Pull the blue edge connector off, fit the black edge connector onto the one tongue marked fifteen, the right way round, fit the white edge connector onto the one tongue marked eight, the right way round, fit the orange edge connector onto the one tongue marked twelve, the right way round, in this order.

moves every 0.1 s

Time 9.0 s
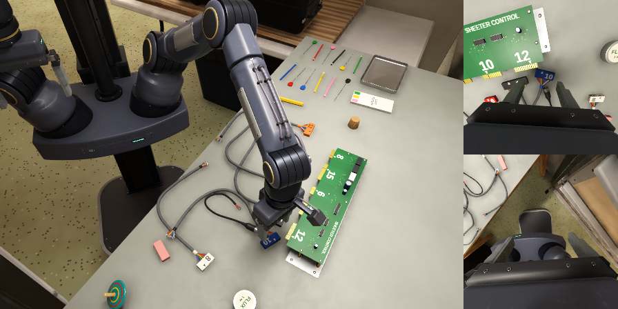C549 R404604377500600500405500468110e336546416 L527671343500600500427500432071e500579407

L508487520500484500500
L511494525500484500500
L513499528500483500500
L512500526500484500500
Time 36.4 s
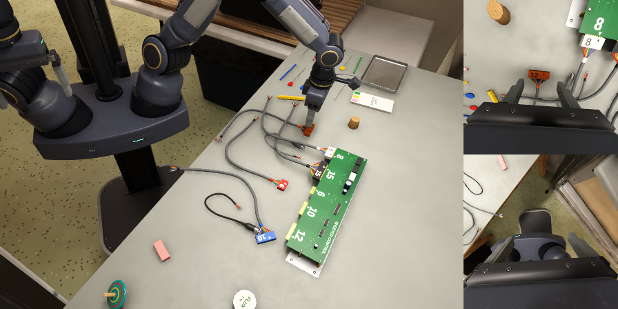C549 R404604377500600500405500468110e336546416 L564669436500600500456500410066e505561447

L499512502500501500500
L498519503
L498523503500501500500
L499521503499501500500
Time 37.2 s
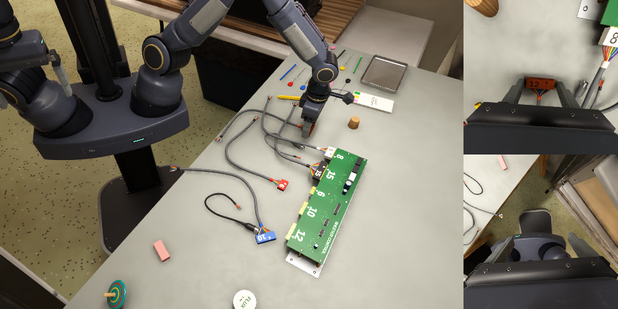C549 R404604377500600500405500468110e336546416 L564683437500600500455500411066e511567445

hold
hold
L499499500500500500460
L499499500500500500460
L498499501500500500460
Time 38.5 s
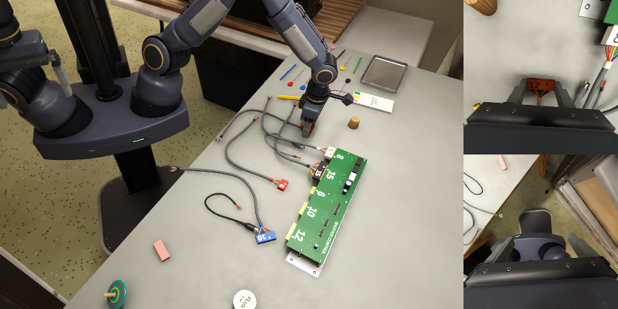C549 R404604377500600500405500468110e336546416 L564684437500600500455500411055e512567444

hold
hold
L498489499
L497478497
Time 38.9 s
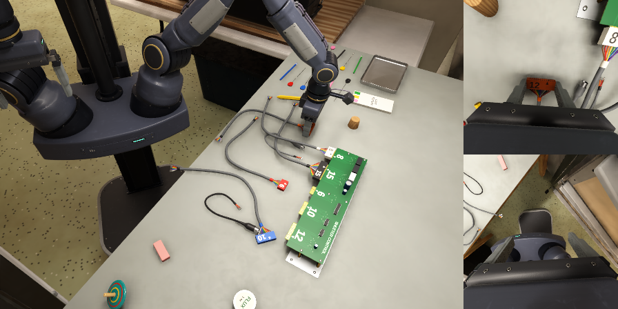C549 R404604377500600500405500468110e336546416 L564681436500600500455500411055e511567445

L496464495
L496453493500501500500
L496446492
L495445491
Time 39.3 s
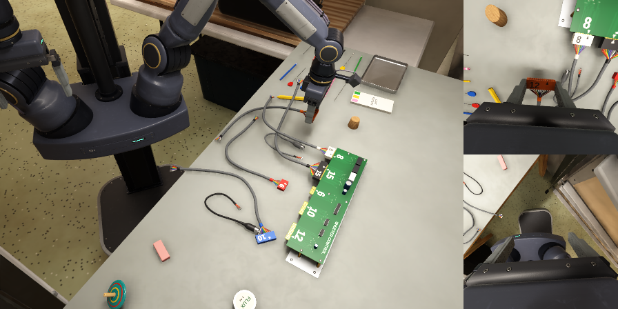C549 R404604377500600500405500468110e336546416 L563662433500600500454500411055e502559448

L495444491
L495446492500501500500
L494448490
L493451488
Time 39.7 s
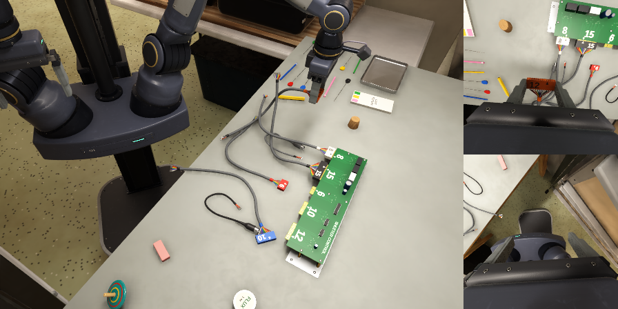C549 R404604377500600500405500468110e336546416 L561640429501600499453500412055e493552455

L492455484501501501500
L490460480
L488465475
L487470473500501500500
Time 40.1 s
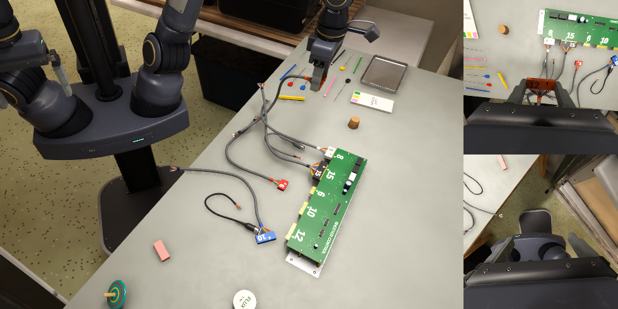C549 R404604377500600500405500468110e336546416 L557624420500600500452500412055e489550457

L485475468
L483481465
L481486460
L480491458500501501500
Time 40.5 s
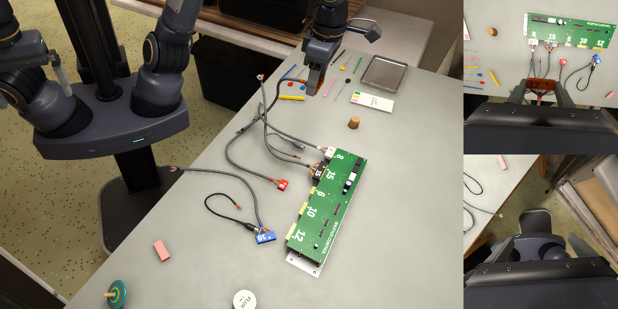C549 R404604377500600500405500468110e336546416 L550617404500600500451500413055e489550454

L479495454
L478498452499501500500
L477500452
L477501452
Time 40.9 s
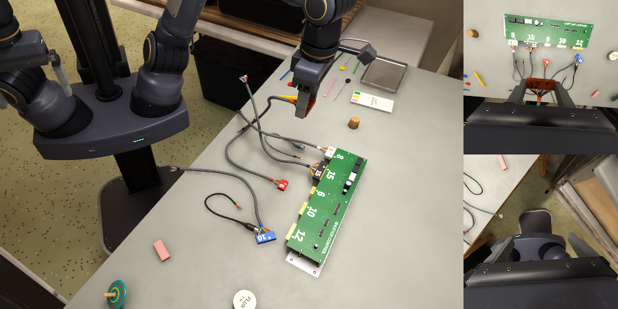C549 R404604377500600500405500468110e336546416 L541616384500600500450500413055e490552445

L479505455500501500500
L482510459
L483515461
L486520466
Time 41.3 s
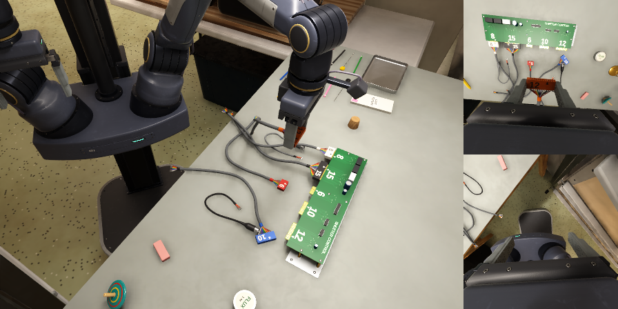C549 R404604377500600500405500468110e336546416 L534622366500600501449500414055e490556432

L488525470
L490530474
L493535478
L495540482
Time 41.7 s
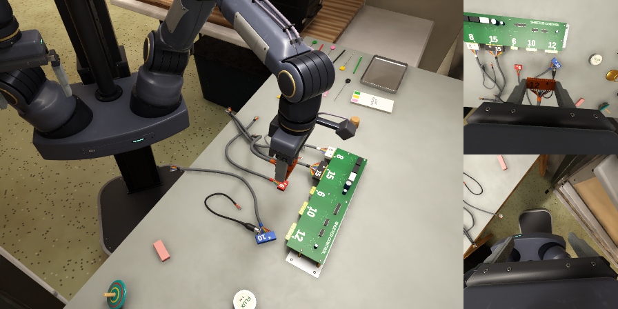C549 R404604377500600500405500468110e336546416 L531635355500600500449500414055e491561423

L497546486
L498550488
L499551490499501500500
L499552491
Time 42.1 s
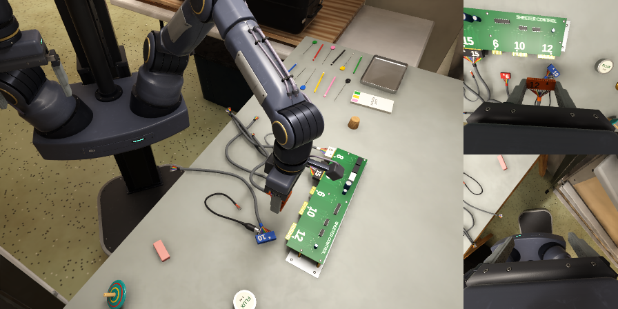C549 R404604377500600500405500468110e336546416 L530657350500600500449500414055e494568414

L500549492
L500546492
L502533493
L503522495
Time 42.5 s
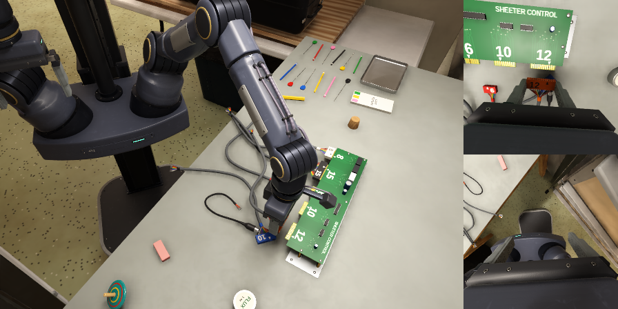C549 R404604377500600500405500468110e336546416 L531674347500600500448500414055e497576407

L505511495
L505506496
L504502498
hold
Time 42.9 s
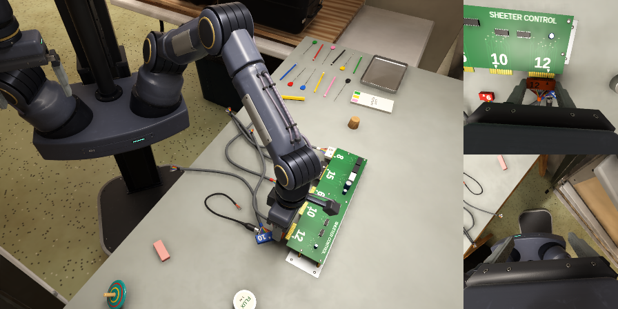C549 R404604377500600500405500468110e336546416 L533677345500600500448500414055e498580405

hold
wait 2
L500499500
L501499499
L501499499
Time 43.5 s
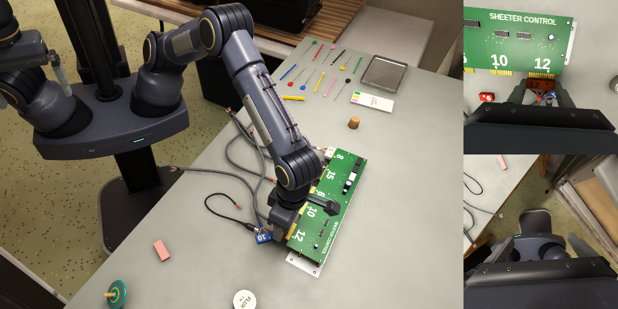C549 R404604377500600500405500468110e336546416 L533677345500600500448500414055e498580405

L502499499
L503498499
L503499498
L504499497
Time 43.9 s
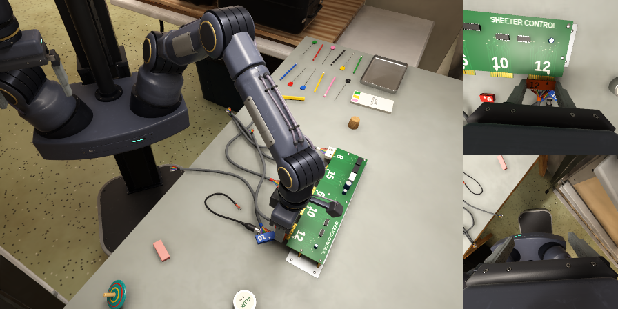C549 R404604377500600500405500468110e336546416 L534677344499600500449500414055e499582404

L505498497
hold
L504499497
hold
hold
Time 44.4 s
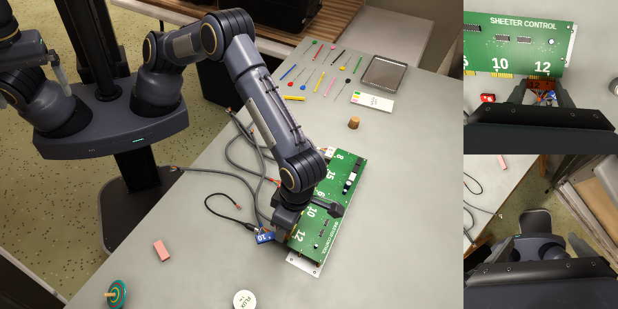C549 R403604377500600500405500468110e336546416 L534677344499600501449500414055e499583403

L501499498
L499499500499500499510
L498499500499500499506
hold
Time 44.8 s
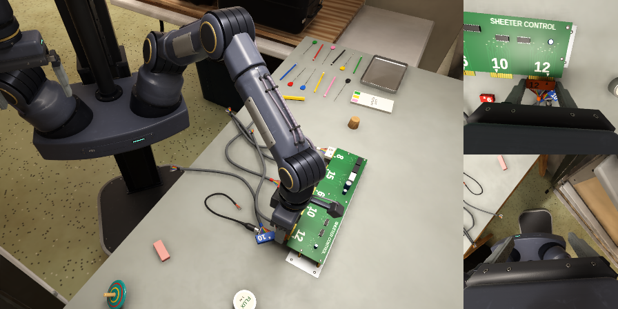C549 R404604377500600500405500468110e336546416 L534677344500600500449500414065e499582404

L499499501
hold
hold
hold
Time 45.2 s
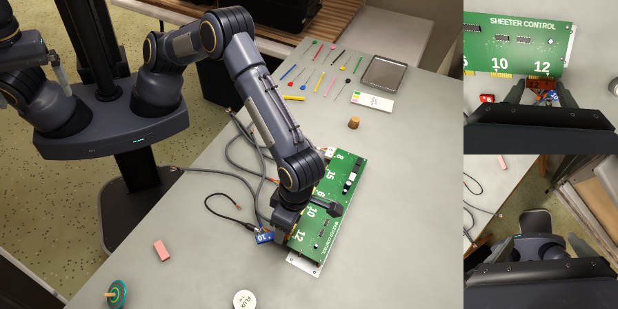C549 R404604377500600500405500468110e336546416 L534677344500600500449500414061e499582404

hold
L498499501
L495499503
L491499506499500499500
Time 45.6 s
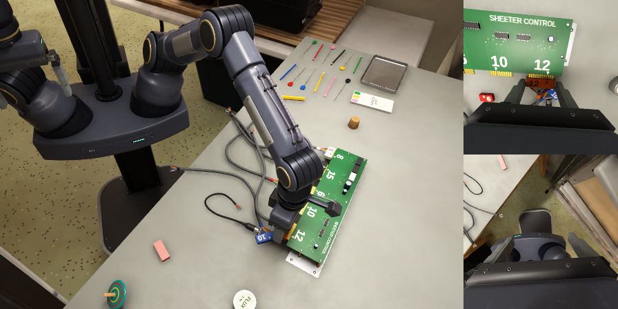C549 R404604377500600500405500468110e336546416 L533677345500600500449500414061e498581404

L489499507499500498500
L489499507499500498500
L493499505
L497499502
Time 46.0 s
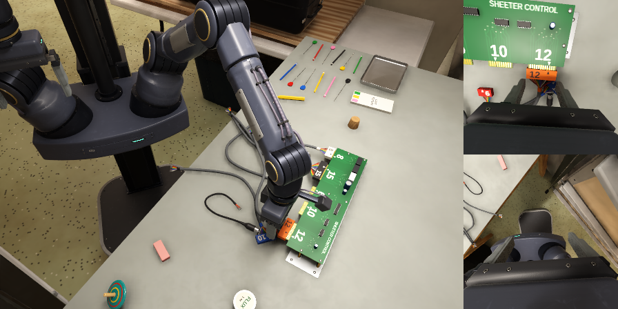C549 R404604377500600500405500468110e336546416 L530677347502600499449500414061e496577406

hold
L499499501500500500487
hold
hold
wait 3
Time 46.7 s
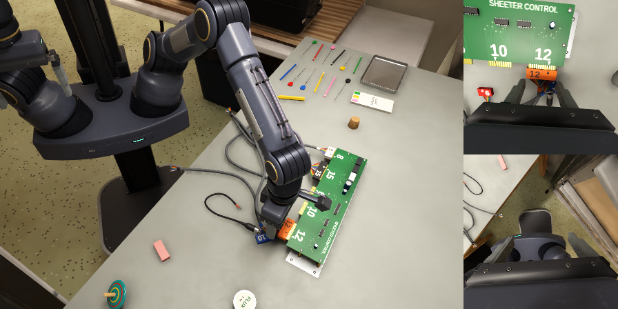C549 R404604377500600500405500468110e336546416 L530677347502600499449500414059e496577406

hold
hold
L500500500
L502499499
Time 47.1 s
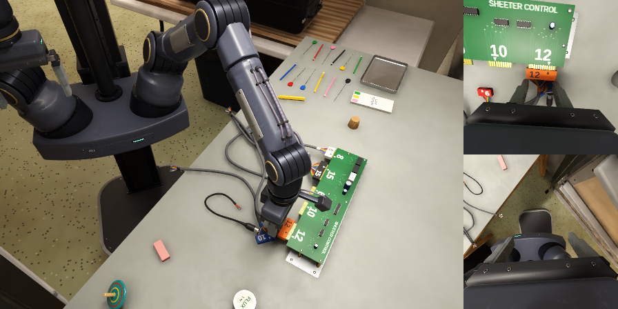C549 R404604377500600500405500468110e336546416 L530677347502600499449500414048e496577406

L505499498
L506499496
L507499496
L509499495
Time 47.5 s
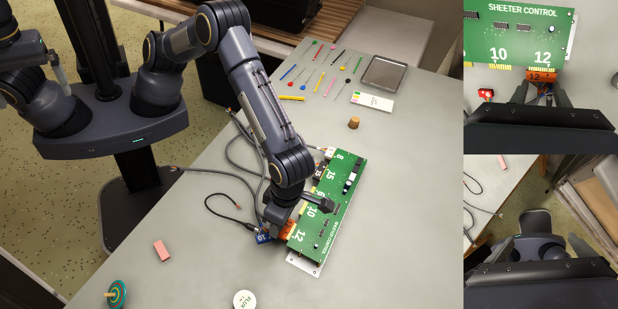C549 R403604377500600500405500468110e336546416 L531677346501600500449500414048e497579405

L510499495
L509499495
hold
hold
hold
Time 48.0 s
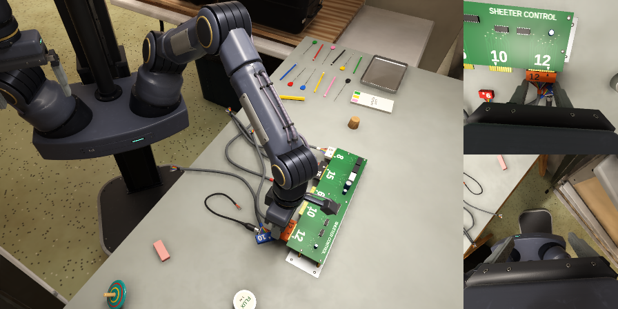C549 R403604377500600500405500468110e336546416 L532677346500600500449500414048e497580405

L501499500
L496497503498500498540
L493485505498500499540
L492470506499500500540
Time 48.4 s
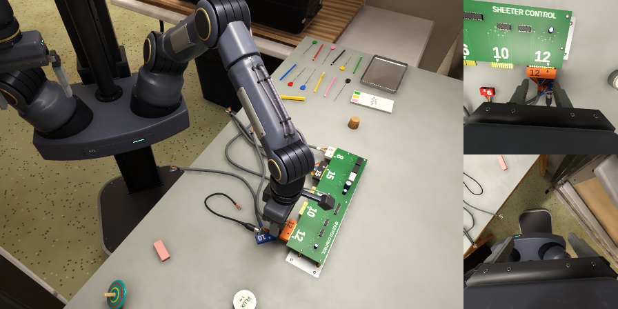C549 R404604377500600500405500468110e336546416 L530673346502600498449499414052e496576406

L492458506500500499540
L491454506500500499531
L491457505500500500500
L493464505
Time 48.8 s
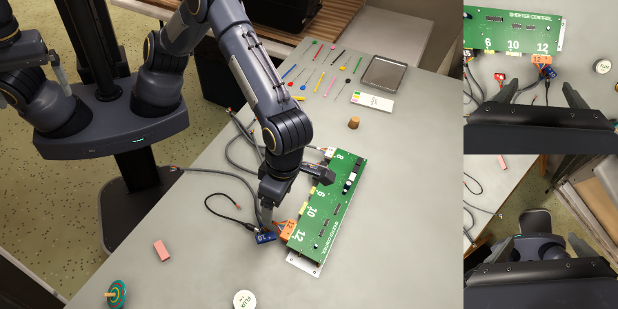C549 R403604377500600500405500468110e336546416 L527655348502600498449500414090e492567413

L495474504
L496483503
L497492501
hold
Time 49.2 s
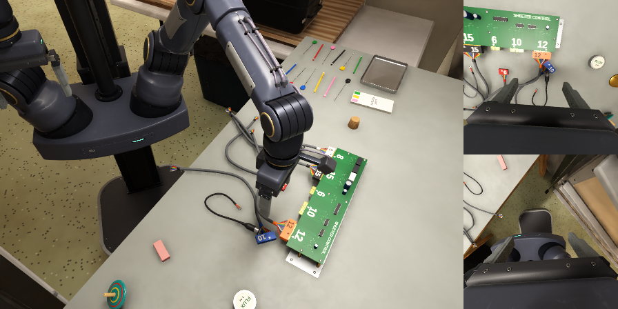C549 R404604377500600500405500468110e336546416 L526649349502600498449500414090e491564416

L500499501
hold
hold
hold
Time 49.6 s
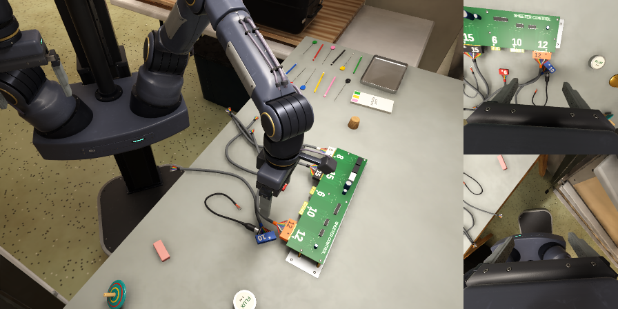C549 R404604377500600500405500468110e336546416 L526649349502600498449500414090e491565416

hold
hold
hold
hold
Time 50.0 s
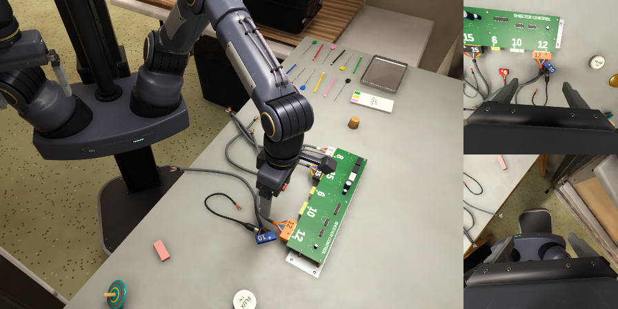C549 R404604377500600500405500468110e336546416 L526649349502600498449500414090e491565416

hold
hold
hold
hold
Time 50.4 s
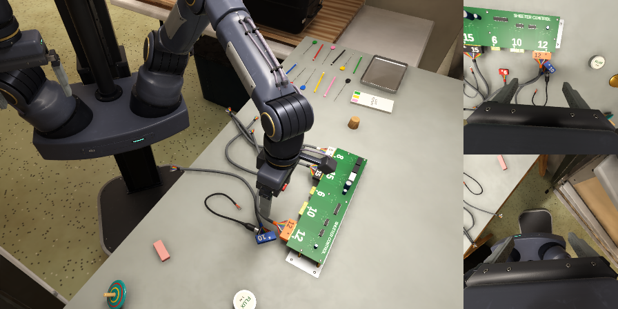C549 R404604377500600500405500468110e336546416 L526649349502600498449500414090e491565416

done
